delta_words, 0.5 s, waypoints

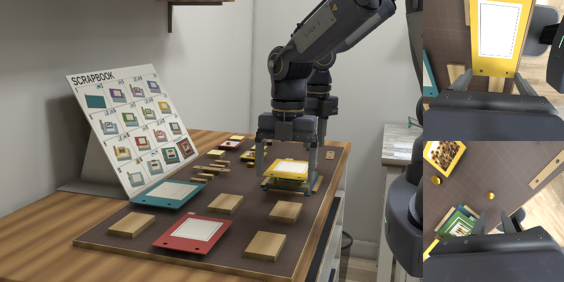R 270 291 1275, 0 100 0, 87 1 50, 34. L 155 292 991, 0 100 0, 94 0 -33, 94. Base. Camera 374, 0 22 97, 100 -1 0

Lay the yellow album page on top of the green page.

R right 61 down 2 away 110 cw 36 L right 18 down 11 away 83 tipaway 0 close 10 B500500500
